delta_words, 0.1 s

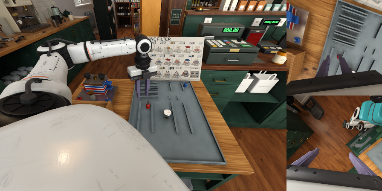R 482 86 -254, 0 100 0, -59 0 81, 128. L -4 414 478, -1 100 0, 92 1 40, 36. Base. Head 54 41. Camera 506, 0 66 75, 100 0 0

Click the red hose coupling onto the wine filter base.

R right 0 L right 25 down 11 near 12 tipright 1 B500500500
